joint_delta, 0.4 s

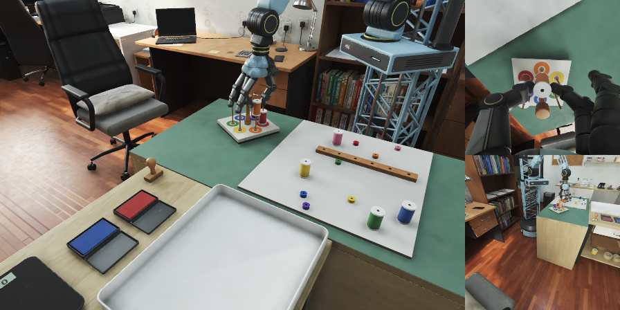R joints -12 36 5 109 -6 33 8, 678 179 926, 4 1 -100, 97 23 5, 27, tips 0 -26 175, 30 95 176, 0 23 177, -30 94 176. Torso joints 539. Base. Camera 1014 1182 1390, -19 -81 -56, -97 24 -2

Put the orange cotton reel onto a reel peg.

R496552494487497473502486t500506498i500500500m500490497r500501500 B500500500
